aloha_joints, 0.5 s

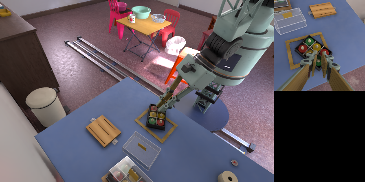R joints -1 53 143 20 -47 10, 653 -78 55, 48 -25 -84, -46 -89 0, 15. Torso joints 156. Camera 1066 104 588, -54 -44 -72, -68 73 6
[-0.013, 0.918, 2.496, 0.355, -0.823, 0.169, 0.08, 0.156]

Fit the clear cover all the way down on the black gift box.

[-0.010, 0.892, 2.500, 0.351, -0.803, 0.153, 0.08, 0.156]
